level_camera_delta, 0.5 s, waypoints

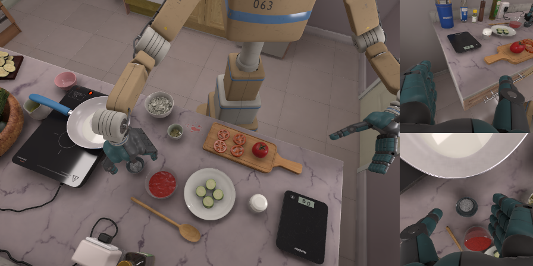R -223 790 314, -2 100 2, 79 0 61, 120, tips 0 -74 181, 43 73 184, 14 73 184, -14 73 184, -43 73 184. L 655 770 354, -61 52 -60, -71 -3 70, 156, tips 0 97 180, 43 -93 183, 14 -93 183, -14 -93 183, -43 -93 183. Camera 879, 4 88 48, 100 -5 0

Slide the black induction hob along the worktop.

R437420536500493509536t500478500i500521499m500521499r500521499l500521499 L500500500500500500500
